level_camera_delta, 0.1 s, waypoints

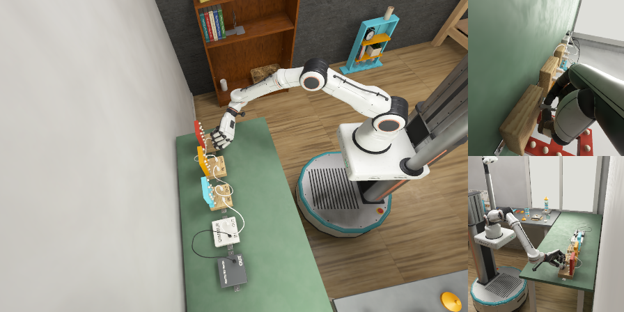R -244 988 671, -85 49 -22, 27 4 -96, 0, tips 22 52 153, 26 79 156, 9 64 89, -15 61 79, -32 59 72. Base. Camera 1818, -10 86 50, 99 12 0

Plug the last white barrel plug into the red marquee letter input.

R498509501495500498501t507521490i505479487m500500500r501501499l501500500 B500500500
